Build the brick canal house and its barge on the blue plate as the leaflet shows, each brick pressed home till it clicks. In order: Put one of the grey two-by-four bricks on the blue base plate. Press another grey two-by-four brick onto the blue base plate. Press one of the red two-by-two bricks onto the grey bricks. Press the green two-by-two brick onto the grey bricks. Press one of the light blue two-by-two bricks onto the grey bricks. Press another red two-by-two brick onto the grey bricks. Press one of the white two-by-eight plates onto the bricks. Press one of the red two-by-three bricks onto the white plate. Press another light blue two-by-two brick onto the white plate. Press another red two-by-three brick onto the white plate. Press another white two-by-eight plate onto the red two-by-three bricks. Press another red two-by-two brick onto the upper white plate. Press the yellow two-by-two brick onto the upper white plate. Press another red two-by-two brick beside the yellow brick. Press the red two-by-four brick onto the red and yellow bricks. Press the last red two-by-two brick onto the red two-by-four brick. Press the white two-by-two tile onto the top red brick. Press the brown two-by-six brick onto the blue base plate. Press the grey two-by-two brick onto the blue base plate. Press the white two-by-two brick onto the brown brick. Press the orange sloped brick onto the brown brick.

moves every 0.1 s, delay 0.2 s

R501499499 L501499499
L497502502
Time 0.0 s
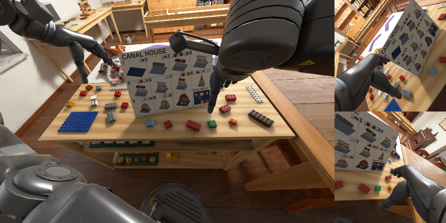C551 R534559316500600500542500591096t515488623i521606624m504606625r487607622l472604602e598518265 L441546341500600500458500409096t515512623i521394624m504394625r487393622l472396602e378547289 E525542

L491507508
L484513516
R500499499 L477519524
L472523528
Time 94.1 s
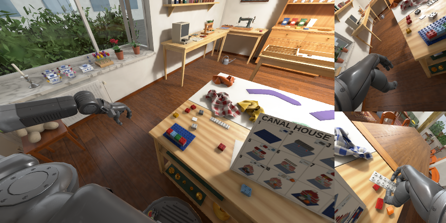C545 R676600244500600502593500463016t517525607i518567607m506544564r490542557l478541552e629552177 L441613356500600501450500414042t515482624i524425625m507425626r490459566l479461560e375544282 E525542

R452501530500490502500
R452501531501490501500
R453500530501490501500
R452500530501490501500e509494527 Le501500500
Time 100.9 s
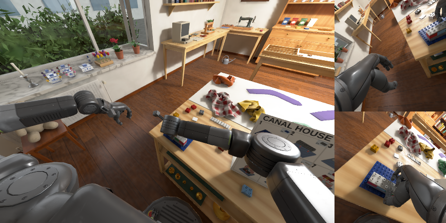C545 R514631343489599502568507573021t517522606i517571607m506544564r490542557l478541552e573574287 L442613355500600500450500414042t515482624i524425625m507425626r490459566l479461560e375544281 E525542

Rm500500506
Rr500501503
Rr500500502l501500502
hold
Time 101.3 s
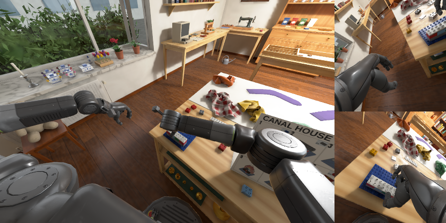C545 R514626343489599502568507573029t516517607i517577607m506543573r490541563l478540557e574572288 L442613355500600500450500414042t515482624i524425625m507425626r490459566l479461560e376544281 E525542

Rt501498504i500503506m500500505
Rt503491512i501512514m499505523r500500501
Rt500482516i504522516m498528544
Rt497476511i506522509m498552543r500499501l500500501
Rt499482504i505511503m499551525
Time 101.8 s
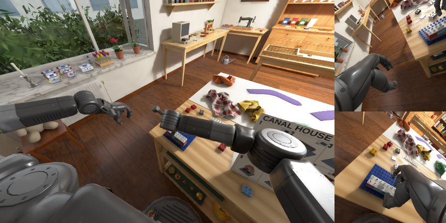C545 R514626343489599502568507573048t518507619i517592622m505549600r490541565l479540559e574572288 L442613355500600500450500414042t515482624i524425625m507425626r490459566l479461560e376544281 E525542

Rt500490500i504504500m503536506
Rt499496500i502502500m502517501
Rm502508500
hold
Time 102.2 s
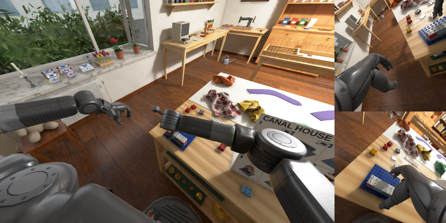C545 R514626343489599502568507573096t517489623i523604625m505602625r490540566l478540560e574572288 L442613355500600500450500414042t515482624i524425625m507425626r490459566l479461560e376544281 E525542

Rt500506501i500496501m500499500
R497499497500500499500t500509501i500491501m500493500
R493500493500500497500t500508501i500488501m500488500
R490501491500500496500t500506500i500495500m500488500
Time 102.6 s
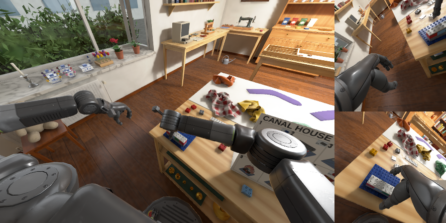C545 R514626342489599502568506573094t515494624i524601626m506604625r490540566l478540560e573572288 L442613355500600500450500414042t515482624i524425625m507425626r490459566l479461560e375544281 E525542

R491501490499500496500t500505500i500496500m500495500
R491500490499499497500t500503500i500499500
R491500490499499497500t500511501i500493500m500495500r500500498l500500499
R490501490500500496500t500501500i500501500m500499500r500501500l500499500e485504501
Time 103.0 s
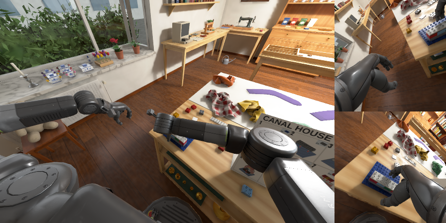C545 R510627339495600501568503573078t515501624i524593626m506594625r490540566l478540560e568571289 L442613355500600500450500414042t515482624i524425625m507425626r490459566l479461560e376544281 E525542

R491501491500500496500i500501500r500500501
R494503494m500501500r500500501
R499504497499500499500
R500509499498500501500t500499500
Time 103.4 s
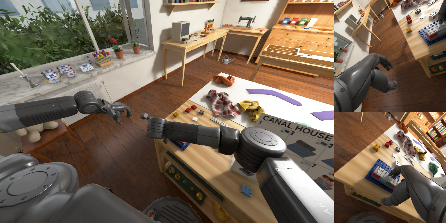C545 R506628335499600501568500573075t515502624i524593626m506592625r490540566l478539560e564573289 L442613355500600500450500414042t515482624i524425625m507425626r490459566l479461560e376544281 E525542

R501514500497500503500
R501517500496500504500i501498500
R502519499494500504500
R502521499 L501501503499500500500
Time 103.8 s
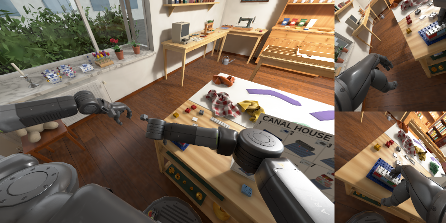C545 R506629336498600501568501573078t515501624i523595625m506593625r490540566l478539560e564574290 L442613356500600501450501414042t515482624i524425625m507425626r490459566l479461560e376545282 E525542

R502522499493499504500i502495501 L502501503
R502522499492499504500i502494502
R502521499
R501514498494500502500i503493502
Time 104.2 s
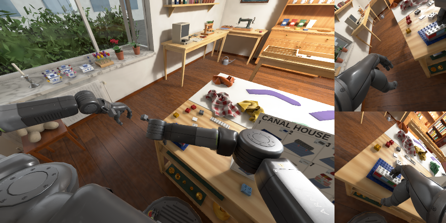C545 R506629337498600502568500573078t515501624i522595624m506593625r490540566l478539560e564574291 L442613356500600500450500414042t515482624i524425625m507425626r490459566l479461560e376545284 E525542

R502506497496500500500i503493502
R502498498496499500500
R501492499497499501500i501493502
R499492497
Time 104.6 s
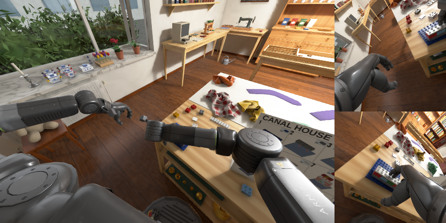C545 R506629335501600502568498573076t515501624i525592626m506592625r490540566l478539560e563572289 L442613356500600500450500414042t515482624i524425625m507425626r490459566l479461560e376545282 E525542

R497496495i499501500
R498506496497500502500i499504499
R499515499496500503500
R501517500496500504500e500513496
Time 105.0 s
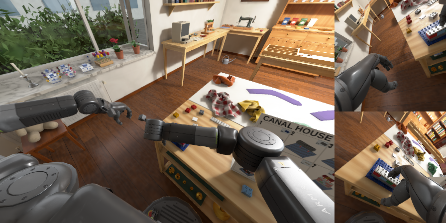C545 R505628334500600500568500573075t515501624i524590626m506592625r490540566l478539560e563572290 L442613355500600500450500414042t515482624i524425625m507425626r490459566l479461560e376545282 E525542

R500520498495500504500i500502499
R501519498495500504500i500502499m501501503
hold
R501511498497500502500i500502500m501501505
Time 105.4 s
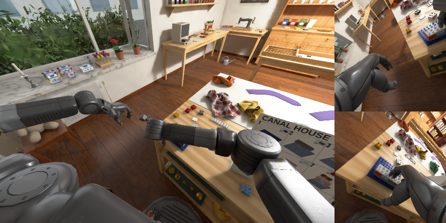C545 R505630335498600499568502573075t515501624i524591625m506592622r490540566l478539560e562574290 L442613356500600500450500414042t515482624i524425625m507425626r490459566l479461560e376545283 E525542

R501503496500500500500i500503500
R501497498500499500500m501502505
R502493500499500501500i499500500
R506493505
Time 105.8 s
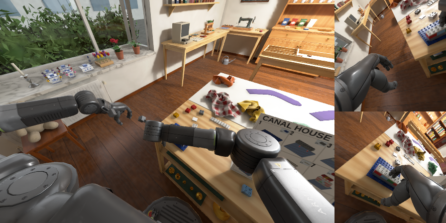C545 R504628334501600501568499573076t515501624i524594625m507592626r490540566l478539560e562573289 L442614355500600500450500414042t515482624i524425625m507425626r490459566l479461560e376545282 E525542

R510497509i500499500m500499499
R509507507499500502500m499499498
R504516503497499503500
R500517500496500504500
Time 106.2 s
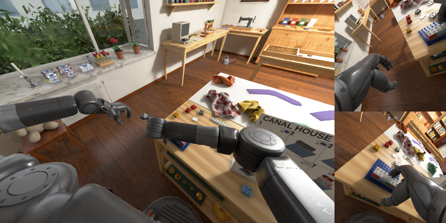C545 R507628336499600500568501573076t515501624i523593625m507592626r490540566l478539560e564572289 L442613355500600500450500414042t515482624i524425625m507425626r490459566l479461560e376545282 E525542

R500518498496500504500
R499518497
R500517497i500499501m501500504
R500510497497500502500m501500505
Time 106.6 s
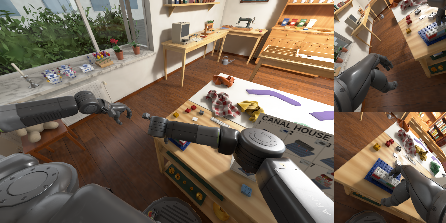C545 R507630338498600500568501573077t515501624i524593625m506593622r490540566l478539560e564573290 L442613356500600500450500414042t515482624i524425625m507425626r490459566l479461560e376545283 E525542

R500503496499500500500 L501500502
R500496497m501500505e500501500
R501491499499499501500e501499500
R502491500
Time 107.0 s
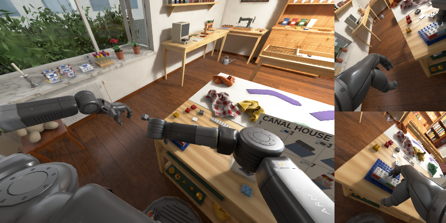C545 R507628336501600501568499573076t515501624i524592626m507593626r490540566l478539560e563572289 L442613355500600500450500414042t515482624i524425625m507425626r490459566l479461560e376545282 E525542

R501494500m499499498
hold
hold
R500495500
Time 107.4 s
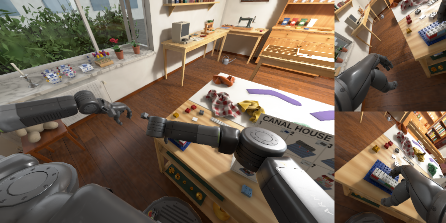C545 R507626336500600500568500573076t515501624i524592626m506592626r490540566l478539560e564572289 L442613355500600500450500414042t515482624i524425625m507425626r490459566l479461560e376545282 E525542

R500492499
R501493499
hold
hold
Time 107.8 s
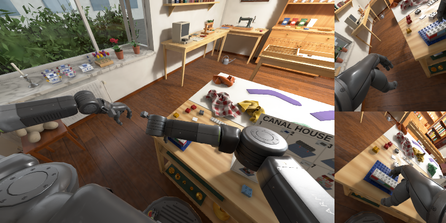C545 R507624336500600500568500573076t515501624i524592626m506592626r490540566l478539560e564571290 L442613355500600500450500414042t515482624i524425625m507425626r490459566l479461560e376545281 E525542

hold
B500502498
B498509493
B496520486
B495530479
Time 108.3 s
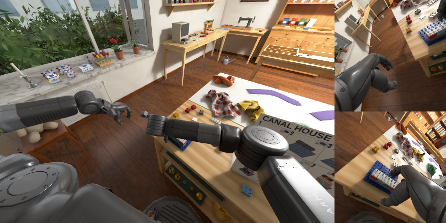C545 R507624337500600500568500573076t515501624i524592626m506592626r490540566l478539560e563571290 L442613355500600500450500414042t515482624i524425625m507425626r490459566l479461560e375545282 E525542

R496500500 B494538473
B492545468
B491549464
B491551463
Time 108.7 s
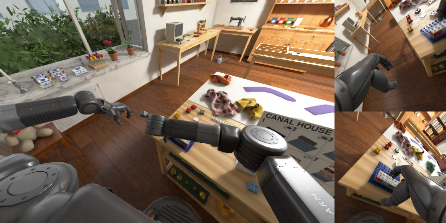C545 R507624337500600500568500573076t515501624i524592626m506592626r490540566l478539560e565571290 L441614356500600500450500414042t515482624i524425625m507425626r490459566l479461560e377545279 E525542

B492552462
B492551463
B493546466
B493540471
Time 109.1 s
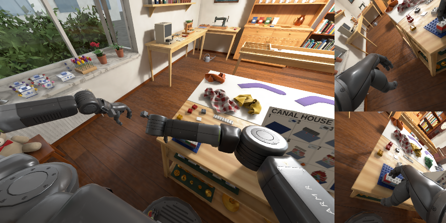C545 R507624336500600500568500573076t515501624i524592626m506592626r490540566l478539560e566571290 L442614355500600500450500414042t515482624i524425625m507425626r490459566l479461560e378545279 E525542

B494533476
B496524482
B498515489
hold
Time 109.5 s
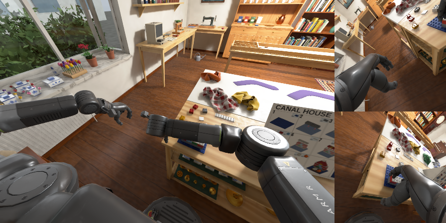C545 R508624336500600500568500573076t515501624i524592626m506592626r490540566l478539560e567571289 L443613355500600500450500414042t515482624i524425625m507425626r490459566l479461560e377545281 E525542

hold
hold
hold
hold
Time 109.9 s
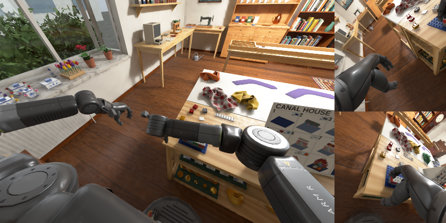C545 R507624336500600500568500573076t515501624i524592626m506592626r490540566l478539560e564571290 L442613355500600500450500414042t515482624i524425625m507425626r490459566l479461560e375545282 E525542

hold
hold
hold
hold
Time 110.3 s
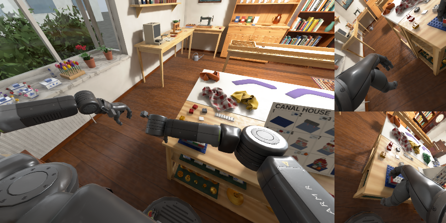C545 R507624336500600500568500573076t515501624i524592626m506592626r490540566l478539560e564571290 L442614355500600500450500414042t515482624i524425625m507425626r490459566l479461560e376545281 E525542

hold
hold
E491499
E470495
E440491
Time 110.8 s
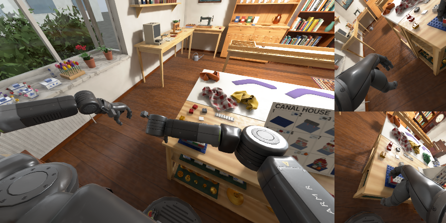C545 R507624336500600500568500574076t515501624i524592626m506592626r490540566l478539560e564571290 L442613355500600500450500414042t515482624i524425625m507425626r490459566l479461560e376545281 E525542

E407486
E379482
E358479
E346477
